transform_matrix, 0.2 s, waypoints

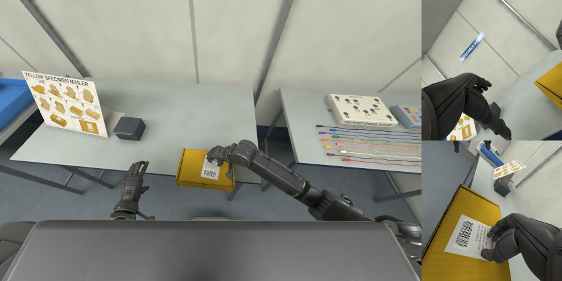R 384 -16 879, 1 2 -100, 53 85 2, 25, tips 13 21 105, 18 58 106, 3 58 106, -11 59 102, -23 60 92. L 301 245 944, 67 1 -74, -74 -1 -67, 81, tips 12 11 103, 18 -89 104, 3 -89 105, -10 -90 102, -24 -88 86. Base. Head 0 57. Camera 122 2 1476, 54 0 -84, 0 -100 0
right matrix: -0.850 0.527 0.010 0.384 0.527 0.849 0.017 -0.016 0.001 0.020 -1.000 0.879; gripper: 0.025; thumb: 0.013 0.021 0.105; index: 0.018 0.058 0.106; middle: 0.003 0.058 0.106; ring: -0.011 0.059 0.102; little: -0.023 0.060 0.092
left matrix: 0.015 -0.743 0.669 0.301 -1.000 -0.013 0.009 0.245 0.002 -0.669 -0.743 0.944; gripper: 0.081; thumb: 0.012 0.011 0.103; index: 0.018 -0.089 0.104; middle: 0.003 -0.089 0.105; ring: -0.010 -0.090 0.102; little: -0.024 -0.088 0.086
base: 0.000 0.000 0.000
head: 0.005 1.003

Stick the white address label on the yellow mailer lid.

right matrix: -0.854 0.521 0.008 0.364 0.521 0.853 0.017 -0.019 0.002 0.018 -1.000 0.869; gripper: 0.024; thumb: 0.013 0.020 0.105; middle: 0.004 0.057 0.105; ring: -0.011 0.060 0.103
left matrix: 0.020 -0.741 0.671 0.300 -1.000 -0.011 0.017 0.245 -0.005 -0.671 -0.742 0.944; index: 0.018 -0.088 0.104; middle: 0.004 -0.089 0.105
base: 0.000 0.000 -0.001
head: 0.001 1.002
